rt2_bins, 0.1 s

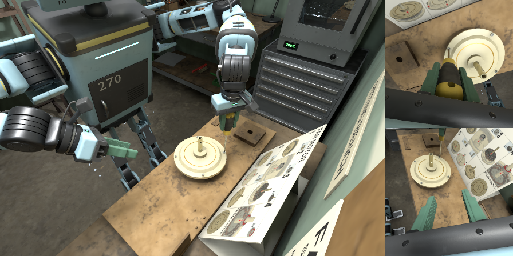R 447 -202 288, 34 70 -63, 93 -15 34, 46. L 536 112 212, 0 1 -100, -48 -88 -1, 31. Base. Camera 807 -335 694, -50 51 -69, 73 69 -2

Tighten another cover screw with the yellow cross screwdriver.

0 128 128 128 128 128 128 147 128 127 128 128 128 85 254 128 128 128
